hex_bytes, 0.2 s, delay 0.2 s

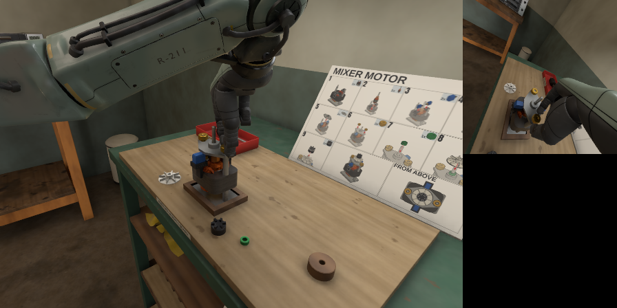R -5 192 446, 0 100 0, -21 0 98, 13, tips 20 33 149, 21 80 150, 8 52 89, -13 49 79. Camera 350, 1 43 90, 100 -2 0

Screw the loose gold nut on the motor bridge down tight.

80B7FE80B800800800E39800800800800800800800800800800800800
